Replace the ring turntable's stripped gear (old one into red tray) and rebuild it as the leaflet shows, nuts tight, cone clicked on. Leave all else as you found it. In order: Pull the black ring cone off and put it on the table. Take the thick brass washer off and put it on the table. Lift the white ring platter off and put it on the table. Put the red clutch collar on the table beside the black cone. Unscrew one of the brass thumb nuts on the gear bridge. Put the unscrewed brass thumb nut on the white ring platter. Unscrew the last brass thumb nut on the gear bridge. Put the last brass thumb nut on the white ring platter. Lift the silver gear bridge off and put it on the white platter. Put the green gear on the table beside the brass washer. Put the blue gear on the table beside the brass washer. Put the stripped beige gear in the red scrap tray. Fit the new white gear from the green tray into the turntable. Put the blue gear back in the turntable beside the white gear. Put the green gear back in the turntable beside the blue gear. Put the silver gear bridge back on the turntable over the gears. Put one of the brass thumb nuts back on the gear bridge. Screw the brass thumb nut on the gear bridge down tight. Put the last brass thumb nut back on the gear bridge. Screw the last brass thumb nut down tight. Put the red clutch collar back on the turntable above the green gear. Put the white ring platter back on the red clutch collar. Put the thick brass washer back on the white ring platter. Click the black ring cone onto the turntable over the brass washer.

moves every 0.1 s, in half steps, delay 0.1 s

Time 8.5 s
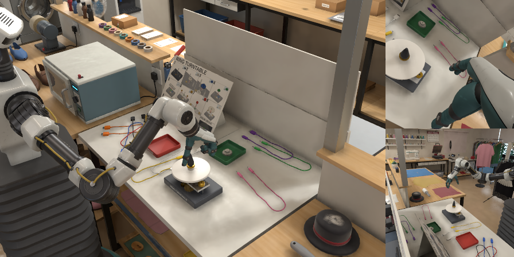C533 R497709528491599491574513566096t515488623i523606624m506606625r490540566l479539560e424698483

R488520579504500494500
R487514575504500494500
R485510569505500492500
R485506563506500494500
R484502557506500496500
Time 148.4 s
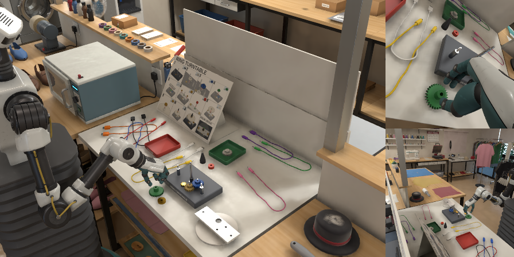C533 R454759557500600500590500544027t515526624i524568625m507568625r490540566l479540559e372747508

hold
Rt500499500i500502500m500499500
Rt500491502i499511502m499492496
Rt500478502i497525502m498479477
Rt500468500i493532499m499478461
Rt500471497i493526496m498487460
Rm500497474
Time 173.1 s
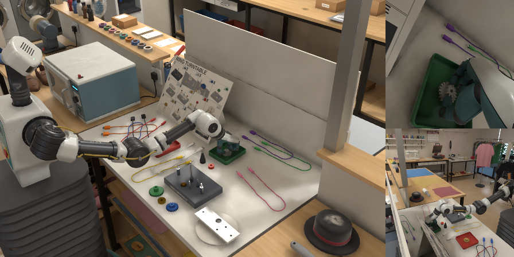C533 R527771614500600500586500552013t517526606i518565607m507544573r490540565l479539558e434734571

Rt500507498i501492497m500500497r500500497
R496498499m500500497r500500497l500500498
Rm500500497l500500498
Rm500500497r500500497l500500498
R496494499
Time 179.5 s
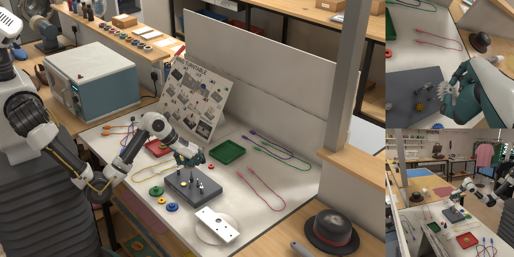C533 R487742551501600500599499487009t518530606i518563608m507545563r490543556l478542551e403740526

R498562502
R498552500
R498528500
hold
hold
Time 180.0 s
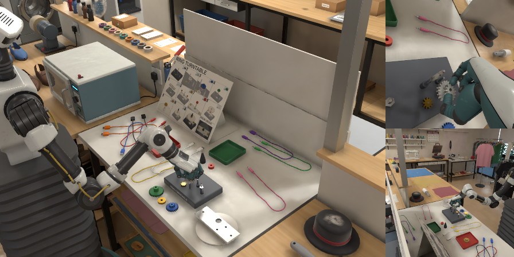C533 R487753551500600500599500487009t518530606i518563608m507545563r490543556l478542551e398743525

R498498502
R498498500
R498500498
R498504498
R498508500
R498508502
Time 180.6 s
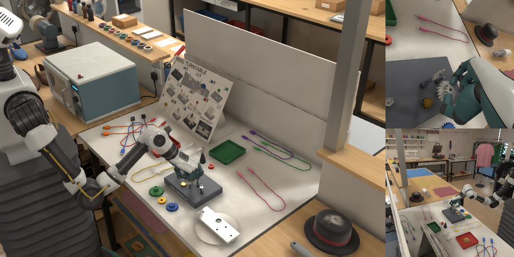C533 R487754550500600500599500487009t518530606i518563608m507545563r490543556l478542551e398743524

R498508502
R498508500
R498508500
R498508500
R498508500
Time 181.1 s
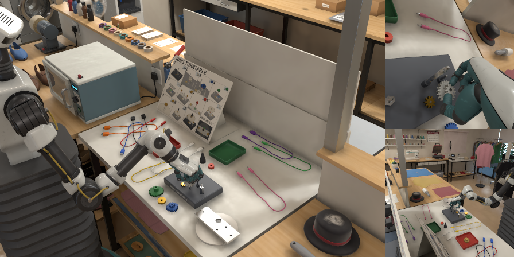C533 R487757550500600500599500487009t518530606i518563608m507545563r490543556l478542551e396743524

R498506500
R498508500
R498510500
R498510500
R498508500
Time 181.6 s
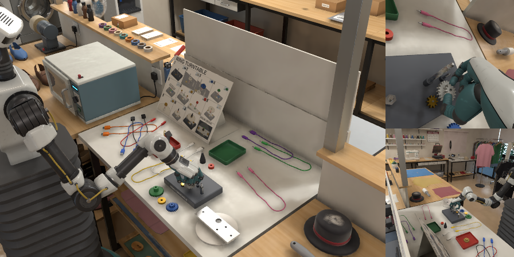C533 R487759551500600500599500487009t518530607i518563608m507545563r490543556l478542551e395744524

R498508500
R498508500
R498508500
R498496500
hold
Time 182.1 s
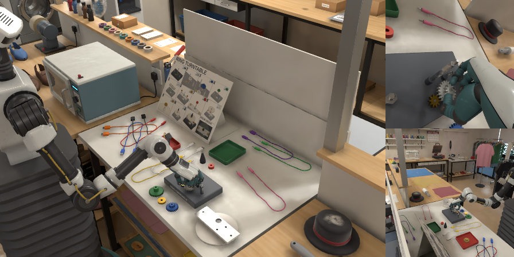C533 R487762551501600500599499487009t518530606i518563608m507545563r490543556l478542551e394744524

hold
hold
hold
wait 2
R500496500500490500500
R500498500498478500500
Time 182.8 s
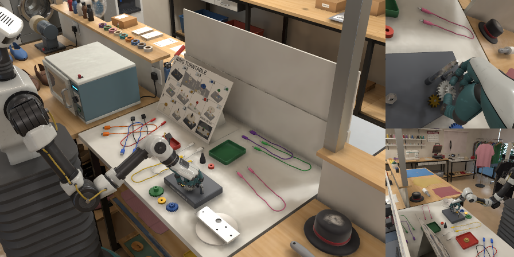C533 R487761550500600500599500487009t518530606i518563608m507545563r490543556l478542551e394744524

R500500500498478500500
R500504500
R500508500
R500510500
R500506500
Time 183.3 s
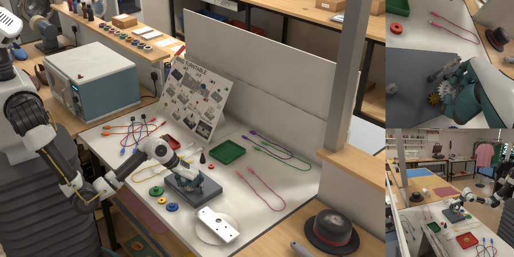C533 R487763550500600499600500499009t518530607i518563608m507545563r490543556l478542551e394744520

hold
hold
R500502500500506500500
R500504500502526502500
R500504500502538502500
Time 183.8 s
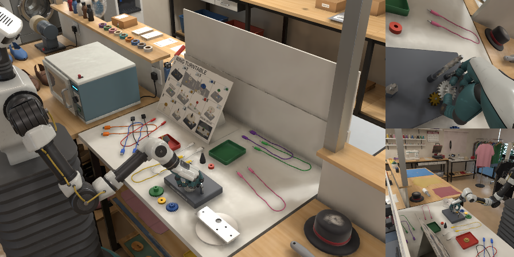C533 R487763550500600500600500492009t518530606i518563607m507545563r490543556l478542551e394744522

R500506500500528502500t498506497
R500508500
hold
hold
Rt500504498i501494498
R500504500t500501500i500499500
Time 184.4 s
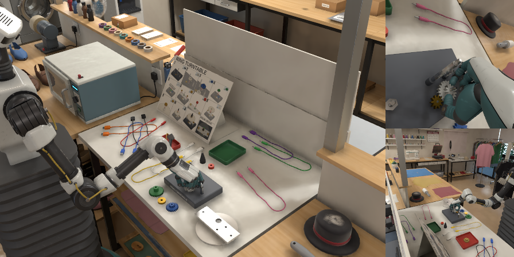C533 R487763550500600501598500480009t516529607i518562607m507545563r490543556l478542551e394744526

Rt500498500i500502500
Rt500496501i500504500
Rt499494500i499507500m500500501r500499501l500500501
Rt500493501i499507500m500499505r500498504l500499503
Rt501494500i499506501m500498507r500499503l501497504
R496488502i499505501m500499507r500499506l500499504
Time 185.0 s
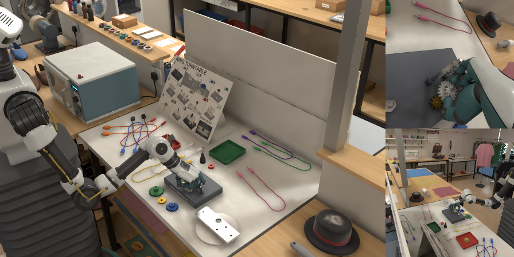C533 R488764550499600500598501480017t515524606i518569607m507544564r490542557l478541552e394744526

R498468502i499503501m500500506l500499502
R498452502500492498500t501501500i500499500m500501504r500500502l500500502
R498452502500474498500t500502500r500500502
R498462500500454500500t500503500m500500502r500500502l501500502
R496470500500436500500
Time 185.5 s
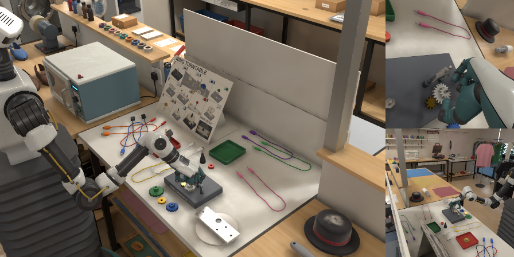C533 R487756550500600500600500492021t517522607i517571608m507544573r490541563l478539556e398742520

R492474495500424500500r500500502l501500502
R488472493500418500500l500500502
R483472487502416502500r500499501
R475474482502418502500l500500501
R470480476502420502500
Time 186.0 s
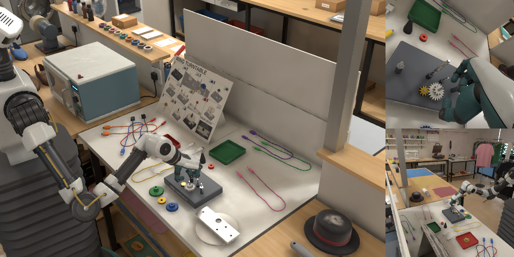C533 R486750548500600499586501551018t517524607i517571608m507543574r490541566l479539559e403731496

R464486471502420502500
R458494465502418502500
R455506461504418500500
R457528459502420500500
R462558463502424502500
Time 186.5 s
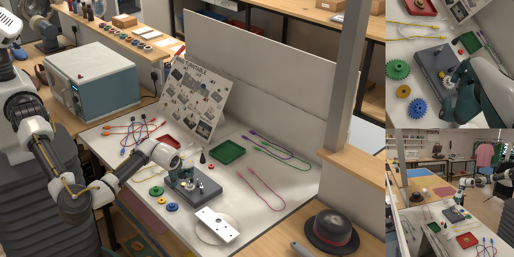C533 R476749540500600499530501595019t517524607i517571608m507543574r490540566l479539559e407701469

R474572476502436502500
R485568489502456502500
R494546498500476500500
R498520502
R498502502
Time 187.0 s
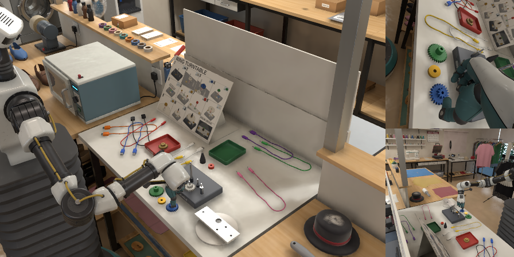C533 R471764534500600500483500599019t517524607i517571608m507543574r490540566l479539559e406712476

hold
hold
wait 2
R500498502
hold
hold
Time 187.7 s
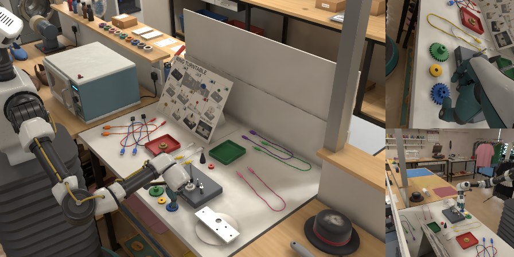C533 R471765534500600500482500598019t517524607i517571608m507543574r490540566l479539559e406713477

R498498502
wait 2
R498512502
R498526502
R498530502
R498522500t501505500i501495500
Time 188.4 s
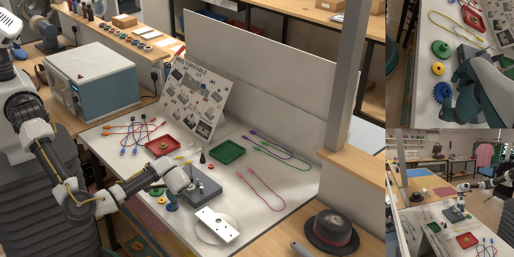C533 R471770534500600500482500598019t517524607i517571608m507543574r490540566l479539559e405717479

R498512502
R498504502500500500500i500495500
Ri500495500
Ri500495500
Rt500501500i501495500
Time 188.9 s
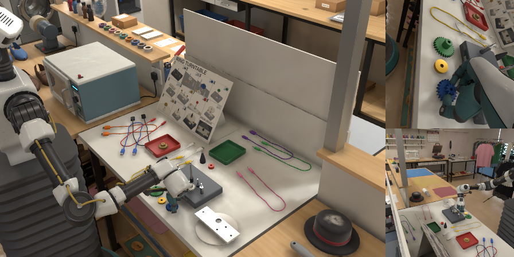C533 R471772534500600500482500598010t518529607i518564608m507543574r490540566l479539559e405718480

Rt499499500i500499500
Rt500502498i501498498m500500499r500500499l500500499
Rt501506497i501495497m500500497r500500497l500500497
Rt501507497i501494497l501500497
R498486500m500500497r500500497
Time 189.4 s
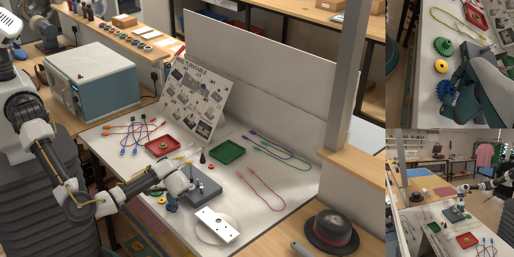C533 R471772534500600500482500598009t518529606i518563608m507543573r490540564l478539557e405718480

R498464502500502500500t500507497i501491496m500500497r500500497l501501498
R502434502500510500500m500500497l501501498
R504406504500524500500m500500497r500500497l500500498
R507392509500536500500m500500497r500500497l500500498
R513390515500546500500
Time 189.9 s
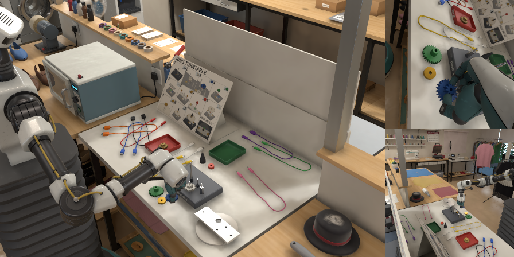C533 R472754535500600499498501600008t518530607i518563608m507543568r490540559l479540554e407701469

R528398528500550500500m500500497r500501498l500501498
R545410541500554500500
R559440548502550500500
R563470549502542500500m500501498r499501499l500501499
R561492548500534500500
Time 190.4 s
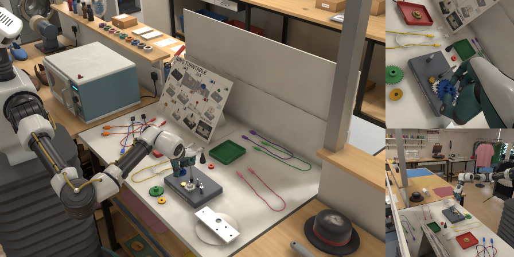C533 R484736544500600501540500592008t518530607i518563608m507544564r490541557l479541552e412706477

R559508548498530500500
R557524550498526500500m500501499r500501499
R543544539498518500500
R519562521
R502568504498502498500
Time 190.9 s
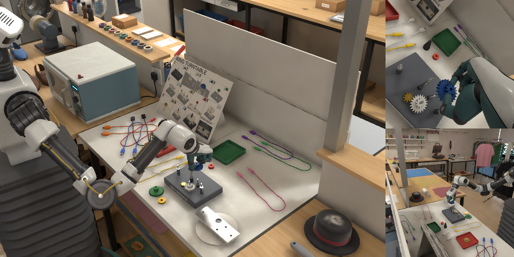C533 R496744554499600500556501583009t518530607i518563608m507545563r490542556l478542551e416725503

R496564498
R496544498
R496520502
hold
hold
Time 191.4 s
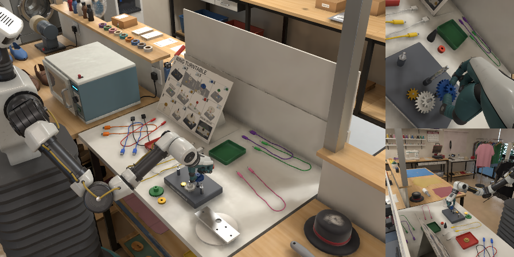C533 R496754554500600500557500582009t518530607i518563608m507545563r490542556l478542551e413728504

hold
hold
hold
R498496500
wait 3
R496496500
R496498500
R496502500
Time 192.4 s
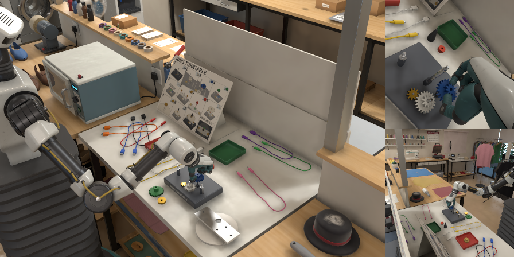C533 R496754554500600500557500582009t518530607i518563608m507545563r490542556l478542551e413728504

R498506500
R498508500
R498508502
R498508502
R498508502
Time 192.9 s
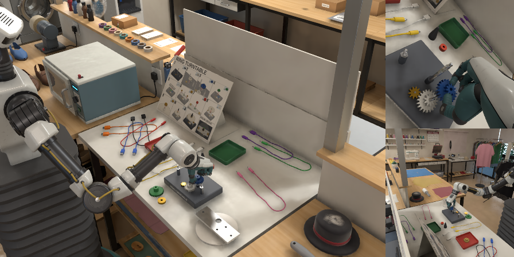C533 R496756553500600500557500582009t518530607i518563608m507545563r490542556l478542551e412729504

R498508500
R498508500
R498508502
R498508502
R498508502
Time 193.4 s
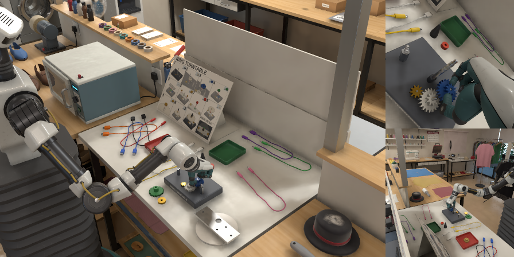C533 R496760553500600500557500582009t518530607i518563608m507545563r490542556l478542551e411730505

R498508500
R498506500
R498502502
hold
hold
Rt500504498i501495498
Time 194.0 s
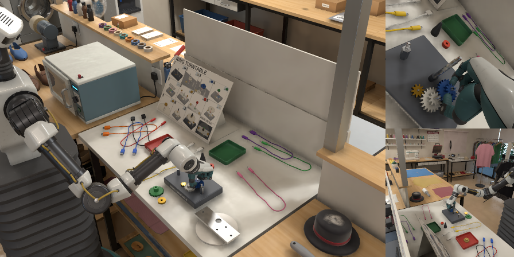C533 R496761553500600500557500582009t518530607i518563608m507545563r490542556l478542551e411730505

R498496502t499500500i500499500
Rt500498500i500502500
R498494500t500495500i500504500
R498484500t499492500i499508500m500499503r500499502l500499501
R498474502t499495500m500499506r500497503l500499504
R498466502r500499506l500499503
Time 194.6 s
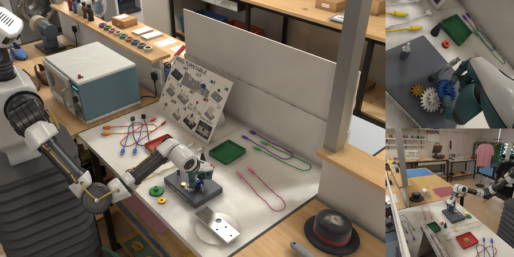C533 R496760553500600500557500582016t518525607i518567608m507545563r490542557l478541551e411730505

R498464502m500500506r500499504l501499505
R498474500t500501500m500500506r500500503l500500503
Rr500500502l500500503
Rr500500502l500500502
Rr500500502
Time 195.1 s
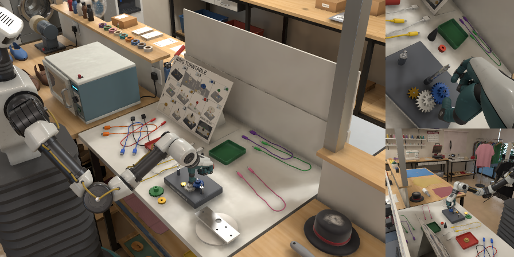C533 R496754553500600500557500582020t517523607i517571608m507544573r490540563l478540557e413728504

Rr500500502
Rt500500501i500501502m500499502
Rt500495508i500508510m499500512
Rt502482516i501521516m498513534
Rt499471515i505529513m499544547r500500501l501499501
Rt500471508i505522506m501558537
